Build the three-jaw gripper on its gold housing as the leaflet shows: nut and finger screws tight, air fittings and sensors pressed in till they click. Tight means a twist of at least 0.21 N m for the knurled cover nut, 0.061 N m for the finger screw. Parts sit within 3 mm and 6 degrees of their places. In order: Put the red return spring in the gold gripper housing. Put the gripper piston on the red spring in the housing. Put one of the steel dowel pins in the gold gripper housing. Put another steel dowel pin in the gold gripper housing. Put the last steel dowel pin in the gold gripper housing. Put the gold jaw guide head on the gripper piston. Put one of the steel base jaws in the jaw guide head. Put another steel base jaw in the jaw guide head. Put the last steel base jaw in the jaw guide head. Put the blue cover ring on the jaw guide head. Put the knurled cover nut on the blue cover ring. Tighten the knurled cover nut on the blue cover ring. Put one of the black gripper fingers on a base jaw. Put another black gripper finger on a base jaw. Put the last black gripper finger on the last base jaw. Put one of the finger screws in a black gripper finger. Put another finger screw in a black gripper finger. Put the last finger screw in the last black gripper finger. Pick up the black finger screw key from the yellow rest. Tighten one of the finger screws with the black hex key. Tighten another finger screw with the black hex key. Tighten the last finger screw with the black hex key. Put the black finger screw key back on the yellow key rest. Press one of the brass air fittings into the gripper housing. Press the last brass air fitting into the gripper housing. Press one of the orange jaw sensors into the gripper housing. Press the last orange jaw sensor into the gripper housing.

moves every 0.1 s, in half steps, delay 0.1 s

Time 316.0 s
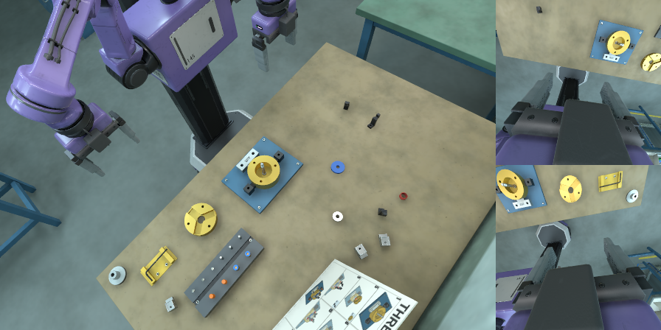C564 R406636324500600500433500426094e401590407 L499639388500600500433500426094e480599468

hold
R500494500 L500494500
R500482500e500482500 L500482500e500482500
R500464500e500464500 L500464500e500464500
R499446502e500450500 L499446502e500450500
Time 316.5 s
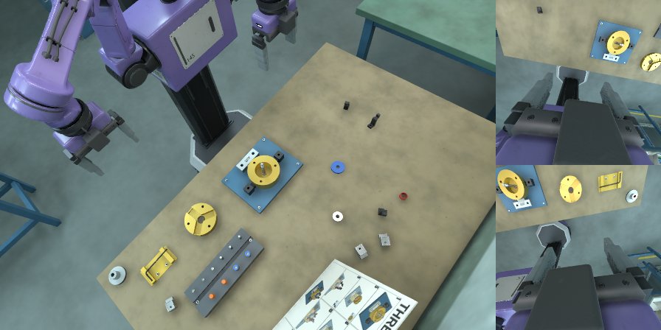C564 R406635324500600500433500426094e401589407 L499637387500600500433500426094e480598468

R499438502e498448499 L499438502e501450498
R499440502e498448499 L499440502e499450497
R500446500e498448499 L500446500e499450497
R500452500e500450500 L501452498e500450500
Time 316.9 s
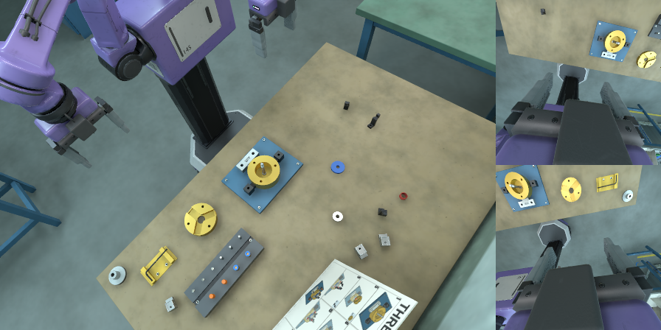C564 R406623324500600500433500426094e401578407 L498625388500600500433500426094e480587468

R500460500e502450501 L501460498e501448503
R500474500e503462502 L500476500e501460503
hold
hold
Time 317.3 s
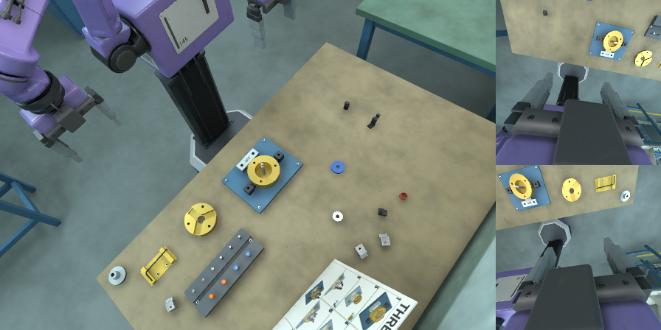C564 R406618324500600500433500426094e401571407 L498620388500600500433500426094e480580468

hold
hold
R500500500 B503500494
B508500482
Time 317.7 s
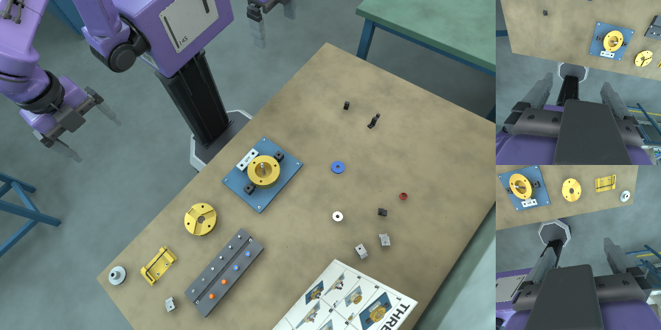C564 R405617324500600500432500426094e401571407 L498620387500600500432500426094e480580468

B515500467
R501502496 B522499453
L501502491 B528499441
R497502493 B531498433
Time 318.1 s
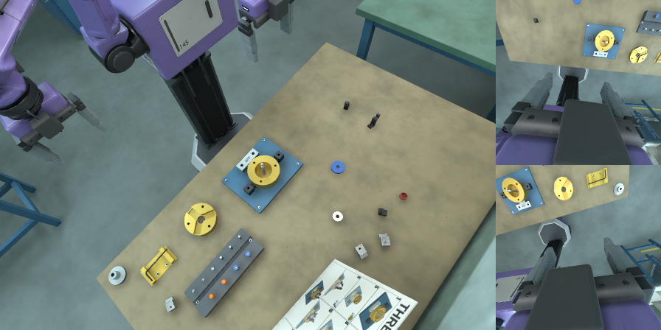C564 R392617320500600500424500436094e399571403 L493620371500600500424500436094e485580452

L498500496 B534498428
B535498426
B534498428
R499500502 B532498431
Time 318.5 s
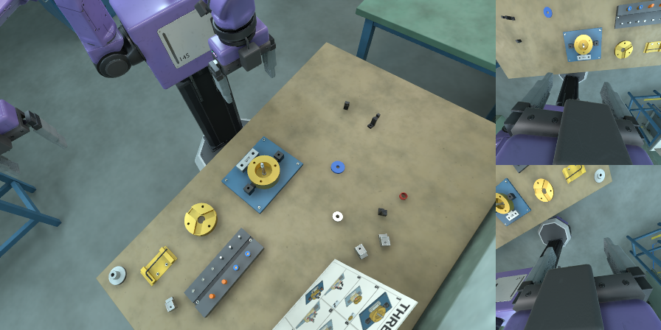C564 R370618316500600500412500453094e394571396 L479620344500600500412500453094e489580426

B529498439
B524499450
R501498503 B517499464
R504498505 B510499478
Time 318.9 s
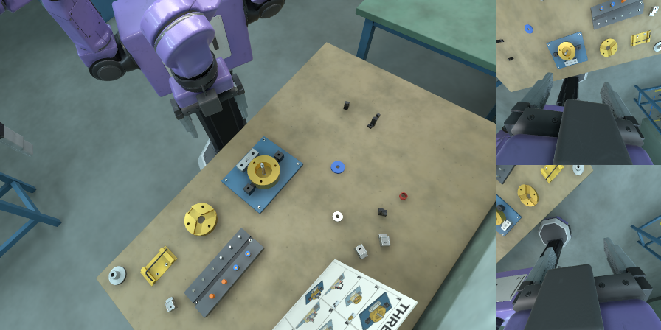C564 R355618316500600500406500466094e391571393 L467620328500600500406500467094e489580410

R504496505 L504498508 B506500493
R504496505 B512500506
R504498501 B526500516
B541500523
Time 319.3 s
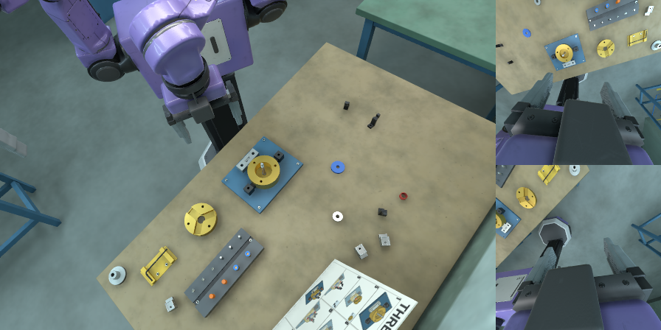C564 R355617313500600499406500467094e392571386 L467619324500600499405500467094e491580401

R509506480 B550501529
B554501531
L505502496 B551501528
B543501523
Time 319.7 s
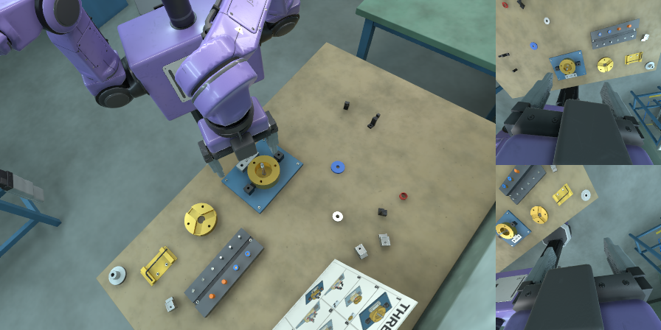C564 R376618283500600501409500460094e405571363 L486621303500600501409500460094e502580386

B529500517
R493496514 B513500507
L492494509
hold
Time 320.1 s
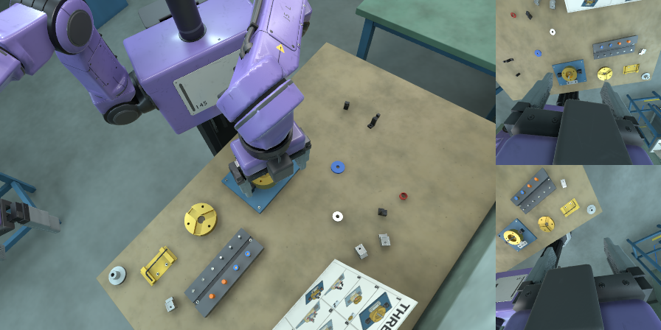C564 R384618275500600500410500457094e410571354 L494621299500600500410500457094e506580381

hold
hold
hold
hold
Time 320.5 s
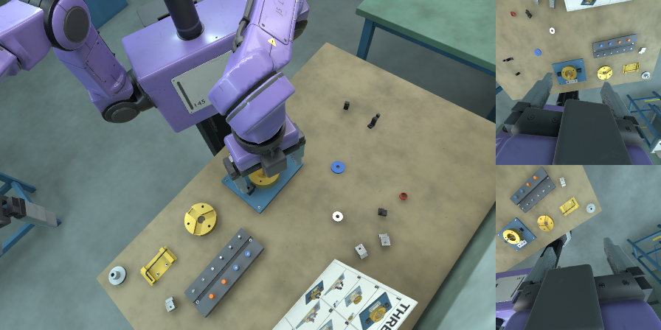C564 R382618276500600500410500457094e410571355 L492620300500600500410500457094e506580381

hold
R498498503
hold
hold
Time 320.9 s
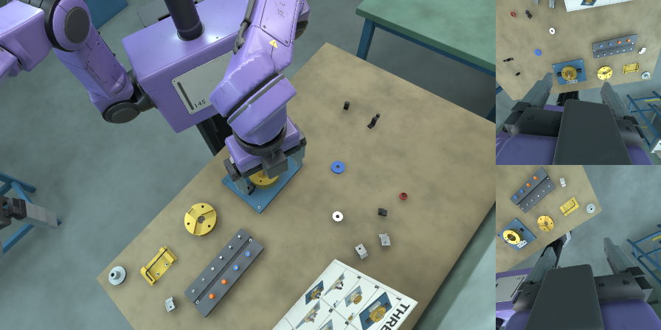C564 R382617276500600500410500457094e410571355 L492620300500600500410500457094e506580381

hold
R509516501500498500500 L513512502500502500460
R515534506500494500500 L525524505500504500460
R529560510500488500500 L546542510500506500465
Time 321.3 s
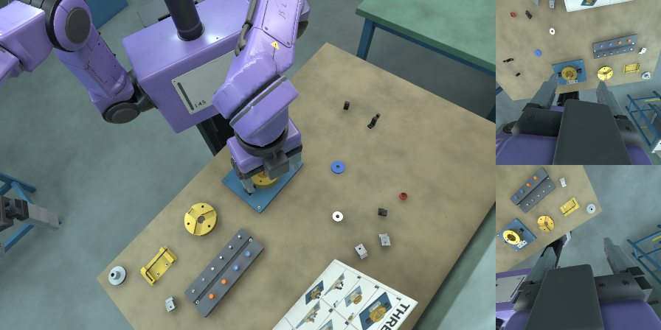C564 R383619276500600500410500456094e410571355 L493621300500600500409500458060e506580381

R540580513500484500500e536508515 L563560514500508500500
R550600515500480500500e543510515 L581574517500510500500
R554610518500478500500 L588582517500510500500
R555616519500478500500 L591584519500512500500
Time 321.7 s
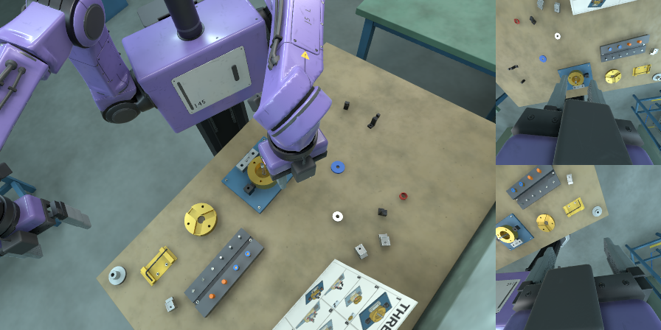C564 R391637279500600500416500446094e417573358 L507634303500600500407500463041e514578386

R554616518500478500500e521506505 L591586519500512500500
R554616518500478500500e510504500 L590586518500512500500
R554616518500478500500 L590586518500510500500
R554616518500478500500e501504484 L590586518500510500500
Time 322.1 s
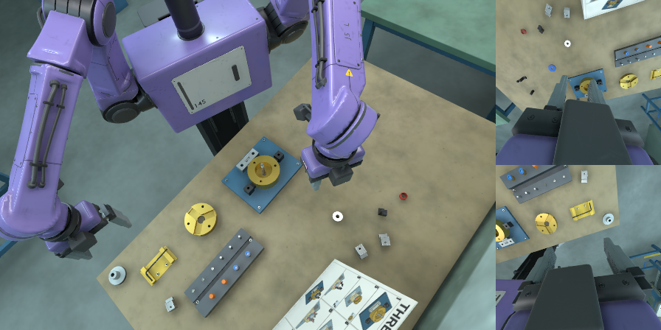C564 R401658282500600501424500435094e420574358 L523650306499600500405500470041e524579388

R555616516498478499500e495502475 L591586519498512499500
R555616519498478499500e494504467 L591588519498512499500
R554614518498478499500e487506455 L591586519498512499500
R543608515500482500500e490510447 L590586518500510500500
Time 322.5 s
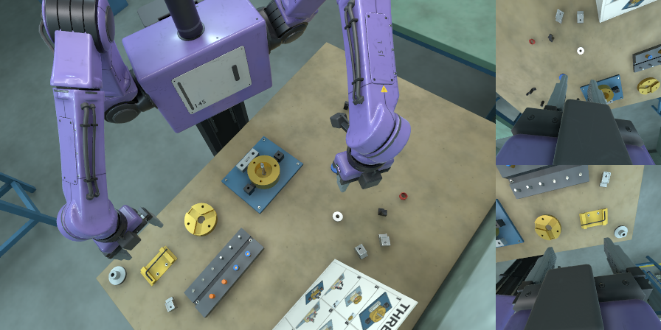C564 R411679285500600500434500425094e420575352 L539665309500600500403499477041e535583388

R534600511500486500500e497516442 L590586518501512498500
R520580506e504518449 L592586518501512498500
R511558502e503516461 L592586518499512497500
R504530501e500508478 L591586519498510499500
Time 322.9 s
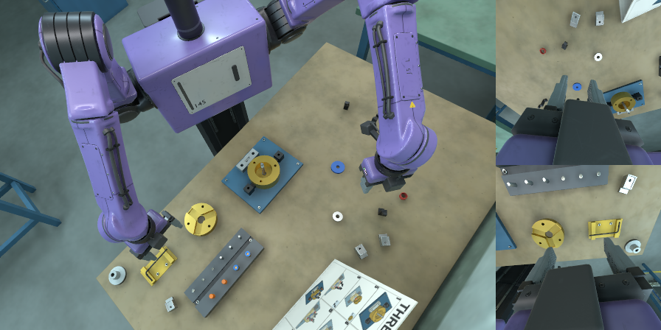C564 R415695286499600500439500421094e420578343 L556681312500600500401500484041e545590387

Re500504490 L590586521498510499500
L590586521500512500500
L591586519500512500500
L588586517500510500500
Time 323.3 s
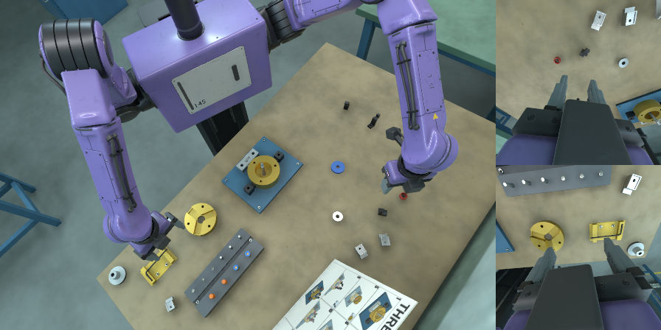C564 R415696286500600500439500421094e420578341 L572697316499600500400499491041e554599386

L580586514498510499500
L561586510e536564491
L540584508499506497500
L519570504
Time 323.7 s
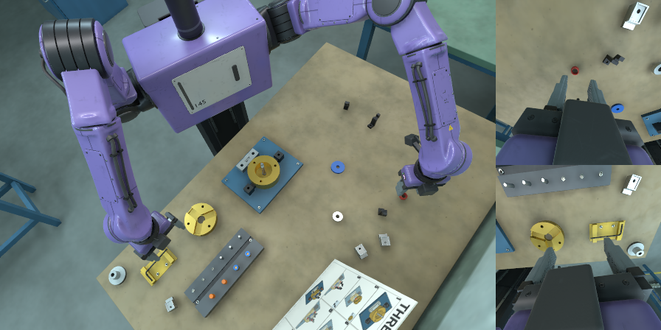C564 R415696286500600500439500421094e420578342 L584713318499600501400499496041e560611384

L507552500
L499528497
hold
hold
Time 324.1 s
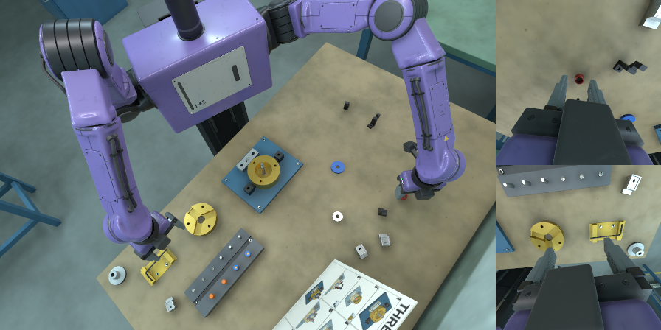C564 R415696286500600500439500421094e420578342 L585720318500600501400500497041e561615382

hold
hold
L500500500
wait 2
L499510502499500502500
L496518502
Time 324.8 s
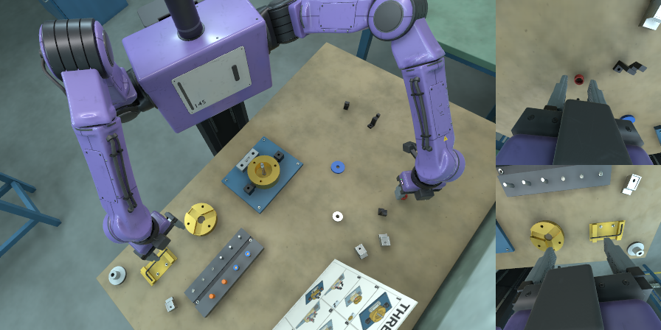C564 R415696286500600500439500421094e420578342 L585720318500600500400500497041e561615382

L496526502
L499524502
L499516502
hold
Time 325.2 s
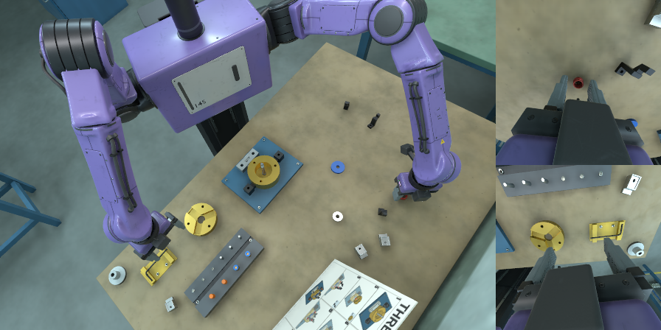C564 R415696286499600500439500421094e420578342 L584724319500600500400500497041e561617381

hold
L500500500500498500500
L500500500
hold
hold
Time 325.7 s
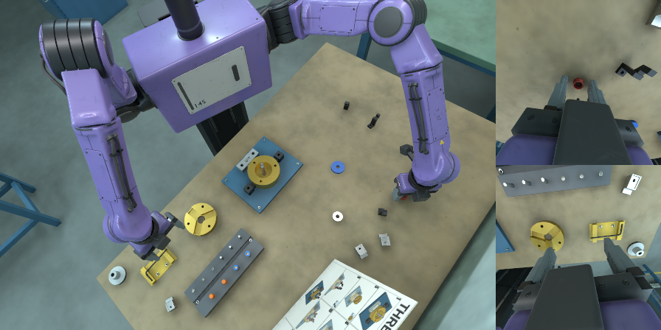C564 R415696286499600500439500421094e420578342 L584724319500600500400500496041e561617381

L500500500500500500477
hold
hold
L500500500500500500496
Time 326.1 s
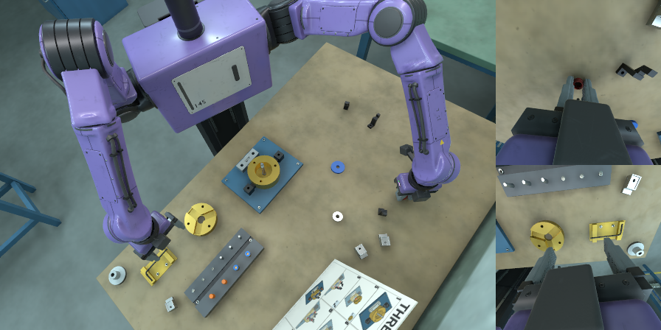C564 R415696286499600500439500421094e420578342 L584724319500600500400500496020e561617381

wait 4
L499490502
L496480502
L485462504
L469450506
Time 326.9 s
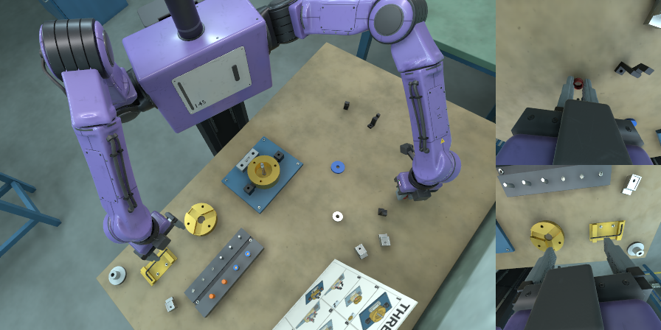C564 R415696286499600500439500421094e420578342 L584721319500600500400500496020e561615382

L442442513
R497500501 L418444521
L395452525
L382462530e460432516
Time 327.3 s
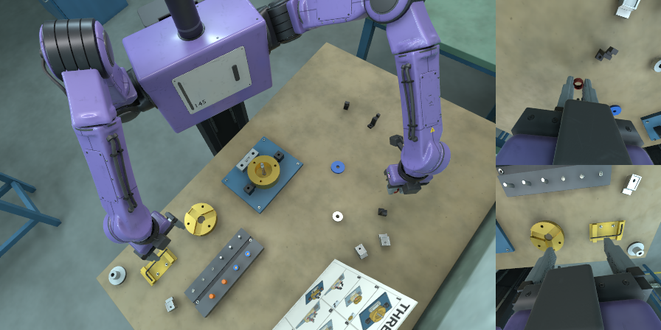C564 R415696286499600500439500421094e420578341 L571711322500600499400500496020e556603385

L376466531e457438514
L374468532e450440512
L374468532e443444509
L372470531e439448507
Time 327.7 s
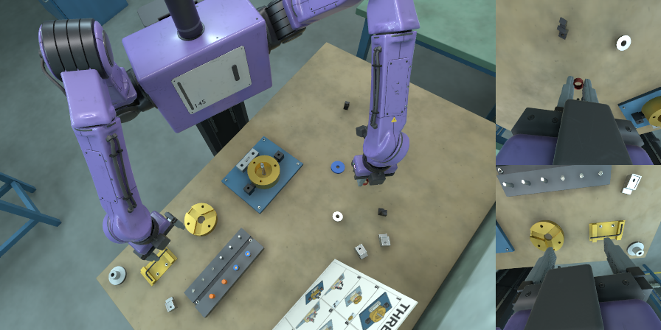C564 R415696286499600500439500421094e420578341 L549706327500600499400500496020e547592387

L372468531e438450508
R500500500 L372468531e437454507
L372468531e436458509
L372470531e434462511
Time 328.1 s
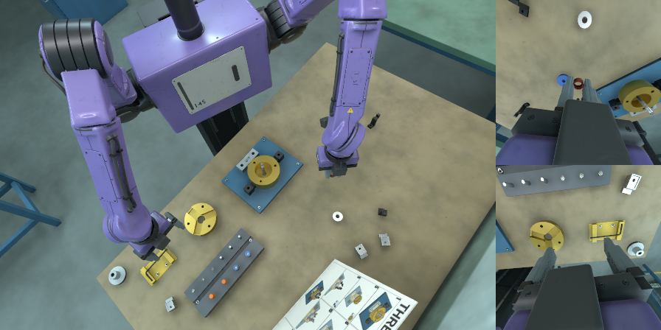C564 R415696286499600500439500421094e420578341 L526700333500600500400500496020e535583389

L371470532500502500500e433466512
L371468532e435470513
L371468532e437474515
L375472530e439478511
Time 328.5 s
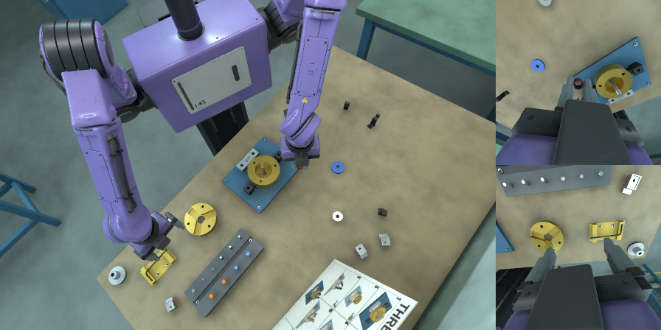C564 R415696286499600500439500421094e420578341 L503694338501600499400501496020e523577391

L383484529e442486503
L395500525e444494493
L419522519e452504479
L445536513e460510470
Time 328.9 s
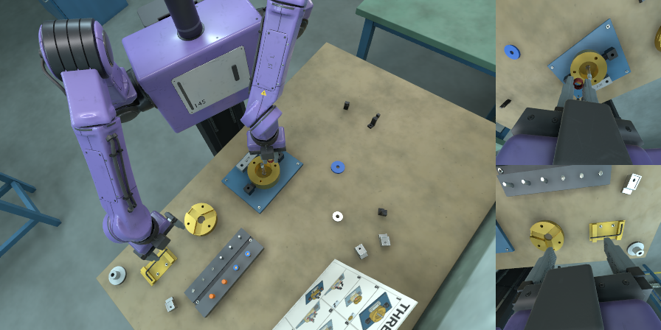C564 R415696286499600500439500421094e420578341 L485693343501600499400501496020e512575391

L471538507e474512470
L487528501e484510477
L496516499e494506488
Le496502495
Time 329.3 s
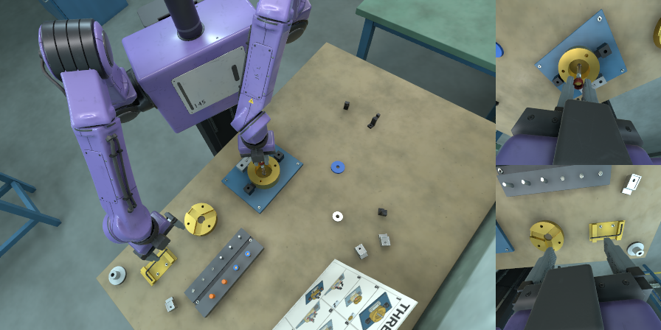C564 R415696286499600500439500421094e420578341 L481699344500600500400500497020e508577386

hold
hold
hold
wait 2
Le512504496
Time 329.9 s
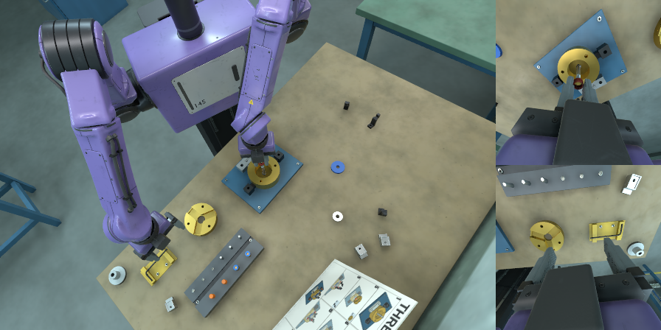C564 R415696286500600500439500421094e420578341 L481699344500600500400500497020e508577386

Le534508489
Le555516484
Le564520481
Le567526481
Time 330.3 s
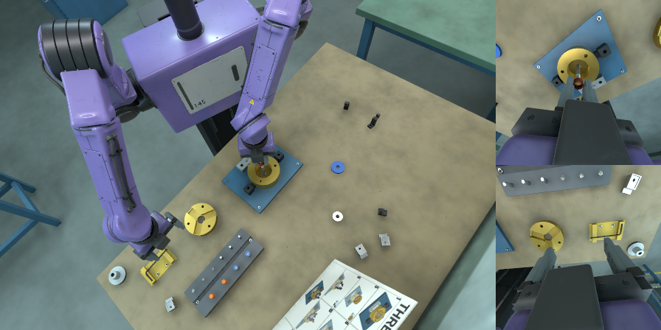C564 R415696286500600500439500421094e420578341 L481699344500600500400500497020e513578385

L500500500502500501500
L500500500504500501500
L500498500506500502500
L500498500506500502500
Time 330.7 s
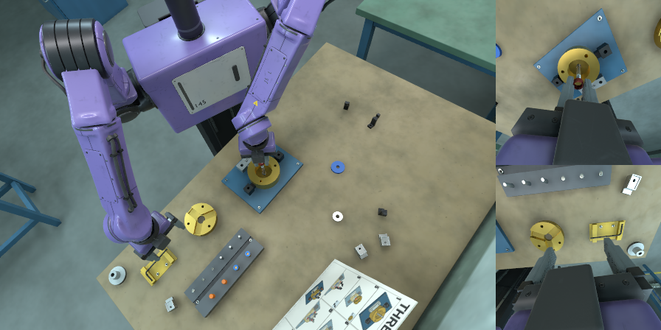C564 R415696286500600500439500421094e420578342 L481699343500600502400500497020e522582381

L500500500
L500504500
L500510500
L500516500
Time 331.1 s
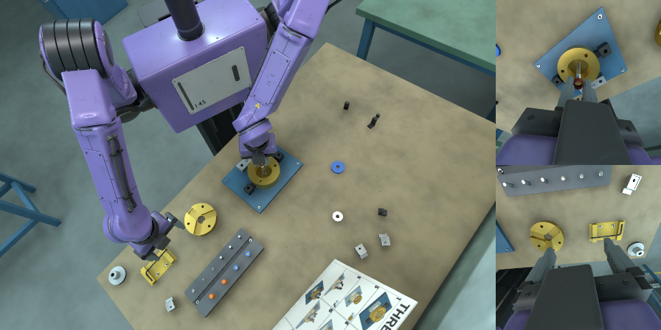C564 R415696286499600500439500421094e420578342 L481700343499600503400499497020e523583381

L500530500e496514478
L500542500
L500554500
L500556500500500500500
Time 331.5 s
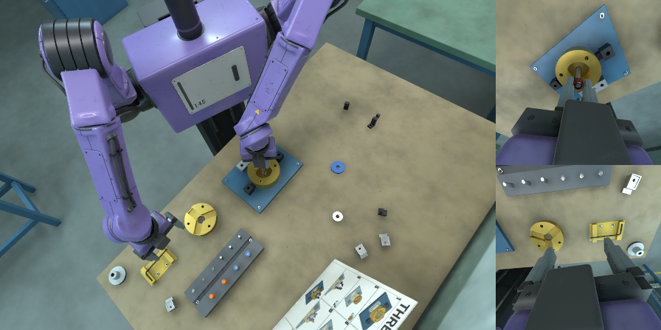C564 R415696286499600500439500421094e420578341 L481707343499600504400499496020e521586376

L500558500
L499556502
L500546500
L500532500
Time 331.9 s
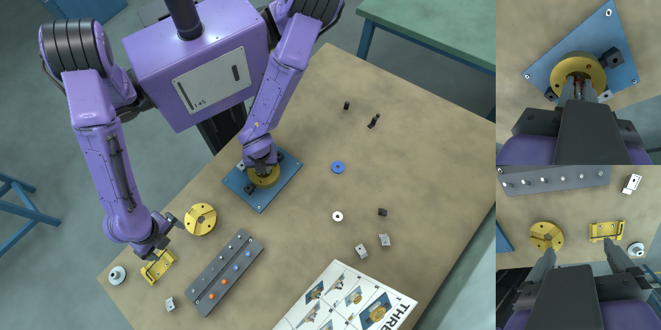C564 R415696286500600500439500421094e420578341 L481717343499600504400499497020e516591369

L500518500
hold
hold
hold
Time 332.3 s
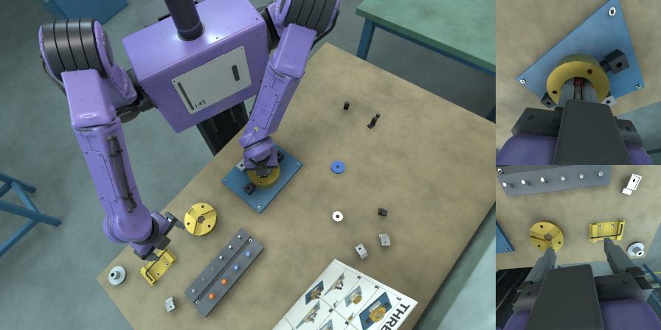C564 R415696286499600500439500421094e420578341 L481719343499600504400499497020e514592368

L500498500500500500515
L500498500500500500507
hold
L500500500502500501497
hold
